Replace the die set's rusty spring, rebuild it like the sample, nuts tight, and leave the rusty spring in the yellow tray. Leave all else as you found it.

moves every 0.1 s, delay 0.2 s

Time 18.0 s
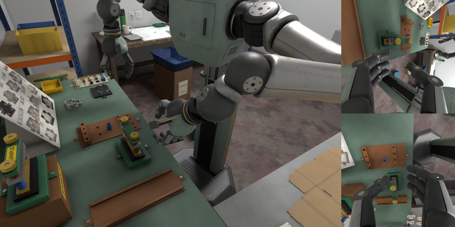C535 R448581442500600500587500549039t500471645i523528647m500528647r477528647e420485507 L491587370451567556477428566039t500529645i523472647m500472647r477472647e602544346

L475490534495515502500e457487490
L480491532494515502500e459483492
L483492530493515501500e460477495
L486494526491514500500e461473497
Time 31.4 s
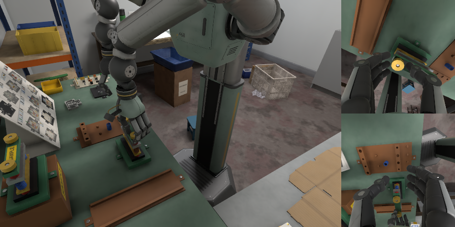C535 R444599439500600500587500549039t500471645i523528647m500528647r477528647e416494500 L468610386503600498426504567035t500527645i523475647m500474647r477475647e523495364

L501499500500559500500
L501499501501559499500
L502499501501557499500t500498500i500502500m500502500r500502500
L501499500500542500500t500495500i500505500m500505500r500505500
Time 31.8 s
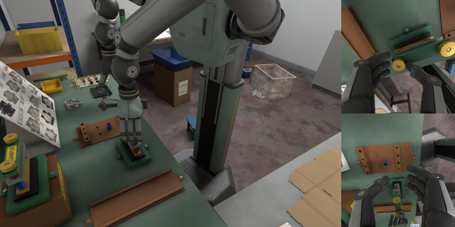C535 R444599439500600500587500549039t500471645i523528647m500528647r477528647e416494500 L468611385500600496506504600035t500527645i523475647m500474647r477475647e523492366

L501499500500523500500i500505500m500505500r500505500
L501499500500510500500t500495500i500505500m500505500r500505500
Lt500498500i500505500m500505500r500505500
Lt500494498i500503499m500503499r500503499
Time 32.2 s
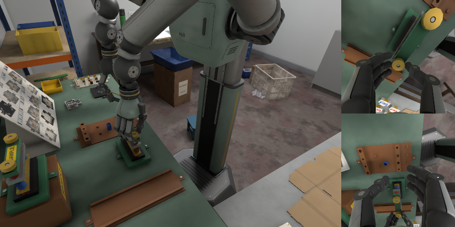C535 R444599439500600500587500549039t500471645i523528647m500528647r477528647e416494500 L468610386498600497556503583028t500524645i523479647m500478647r477479647e523489368

Lt500479491i500509496m500510496r500510496
Lt500466482i500515493m500517493r500516493
L501500500500495500500i500514494m500518493
L500499499500488501500t500470485i500510497m500521493r500510497
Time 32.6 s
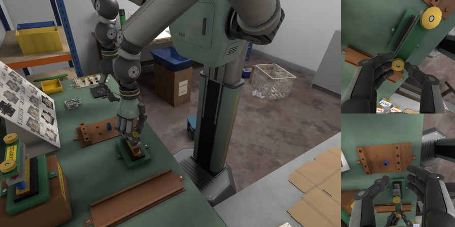C535 R444599439500600500587500549039t500471645i523528647m500528647r477528647e416494500 L468610386498600497557503582024t500520644i523486645m500479646r477486645e523488368

L499498497500470501500t500475488i500504500m500524492r500503500
L499498497499451501500t500479490i500499501m500524492r500499501e502520486
L499499496499441500500t500483493i500497502m500519495r500496502
L500499496500440500500t500487495i500495503m500516496r500495503
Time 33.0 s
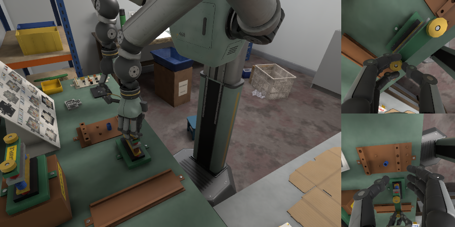C535 R444599440500600500587500549039t500471645i523528647m500528647r477528647e416494500 L468611387499600497528503596022t500516643i523498641m500476647r477498641e523490367

L501499496499440501500t500490496i500494502m500514496r500494502
L502499497499439501500t500491497i500494502m500513497r500495502
L503499498499440500500t500493498i500495502m500512497r500495502
L503500498500440500500t500494498i500496501m500514496r500496501
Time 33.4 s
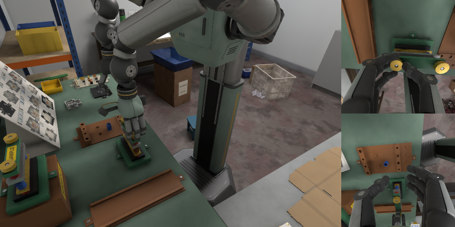C535 R443599440500600500587500549039t500471645i523528647m500528647r477528647e416494500 L467610386502600497443503582023t500517644i523492643m500477647r477492643e524498362

L503500499500440500500
L503499500499440500500m500512496e502510495
L503500500499440500500t500491497
L502500500500441501500t500487495i500502500m500512496r500501500e504511494
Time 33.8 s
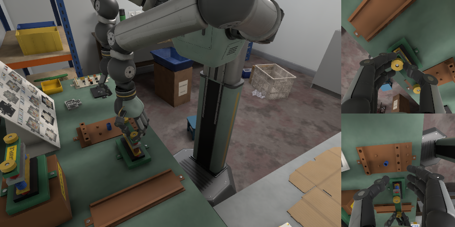C535 R444599439500600500587500549039t500471645i523528647m500528647r477528647e416494500 L467610386504600500400504506023t500519645i523488644m500479647r477488645e525505358

L502500501500440501500t500485494i500503499m500513495r500503499
L502500501500441500500e505510494
L502500502500440500500i500503499m500515495r500503499
L502499503500440500500t500486495i500501500e503504497
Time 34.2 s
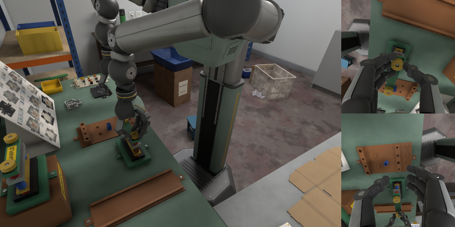C535 R444599439500600500587500549039t500471645i523528647m500528647r477528647e416494500 L468610385502600502432503427022t500519644i523489644m500479647r477489644e528509355

L502499503500440500500i500501500e502499499
L501499503500440501500m500515496
L501499503500441501500e503511496
L500500503500441501500t500487495i500499500m500514496r500499500e500501500
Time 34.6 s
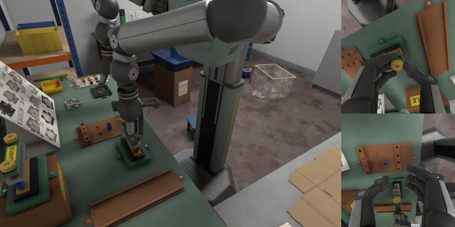C535 R444599439500600500587500549039t500471645i523528647m500528647r477528647e416494500 L468610385500600503516503401022t500519644i523491644m500479647r477491644e530511353

L500500503500441500500t500488496m500513496r500499501e499497501
L499499503500440500500t500489496i500499501r500498501
L499500502500440501500i500499501e497500502
L499500502499440501500
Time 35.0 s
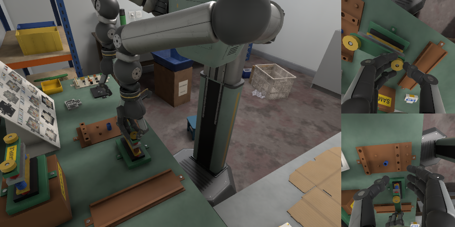C535 R444598439500600500587500549039t500471645i523528647m500528647r477528647e416494500 L468610385497600502586503450023t500519644i523490644m500479647r477491644e531512353

L499499502499441501500m500512496e495504502
L498500501500443501500t500492497m500510497e495498503
L498500501500458501500t500497499m500504499
L499500500499477501500t500501500m500499500
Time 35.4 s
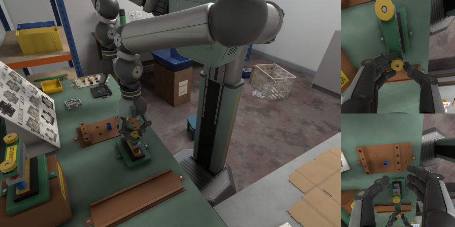C535 R444599439500600500587500549039t500471645i523528647m500528647r477528647e416494500 L468610386497600499593503536023t500519644i523490645m500479647r477490644e530513353

L499500500500494500500i500499500r500499500
L500499500500509500500m500499500e499496502
L500499500500529500500t500500499i500498500m500499500r500498500
L501499500500548500500t500502500i500496500m500497500r500497500
